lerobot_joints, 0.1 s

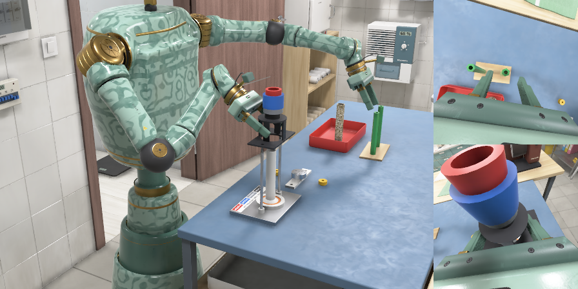R joints 44 13 -59 125 41 -133 107, 470 -43 249, 83 0 -56, 0 -100 0, 75. L joints 83 60 -86 69 99 -65 28, 607 484 193, 48 0 -88, 0 -100 0, 54. Torso joints 421. Base. Camera 1056 -1315 753, -48 80 -37, 86 51 -2
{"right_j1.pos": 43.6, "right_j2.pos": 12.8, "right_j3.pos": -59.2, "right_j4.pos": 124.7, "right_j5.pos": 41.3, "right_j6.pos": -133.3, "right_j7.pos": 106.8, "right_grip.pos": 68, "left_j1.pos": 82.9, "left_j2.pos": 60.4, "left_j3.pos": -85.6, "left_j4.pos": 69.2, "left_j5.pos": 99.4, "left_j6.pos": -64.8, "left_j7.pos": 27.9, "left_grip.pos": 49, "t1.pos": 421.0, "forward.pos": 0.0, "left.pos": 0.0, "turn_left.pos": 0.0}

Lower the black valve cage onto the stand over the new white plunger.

{"right_j1.pos": 43.4, "right_j2.pos": 13.4, "right_j3.pos": -60.0, "right_j4.pos": 124.5, "right_j5.pos": 40.3, "right_j6.pos": -132.1, "right_j7.pos": 106.9, "right_grip.pos": 59, "left_j1.pos": 82.9, "left_j2.pos": 60.4, "left_j3.pos": -85.6, "left_j4.pos": 69.3, "left_j5.pos": 99.4, "left_j6.pos": -64.8, "left_j7.pos": 28.0, "left_grip.pos": 49, "t1.pos": 421.1, "forward.pos": 0.1, "left.pos": 0.0, "turn_left.pos": 0.0}
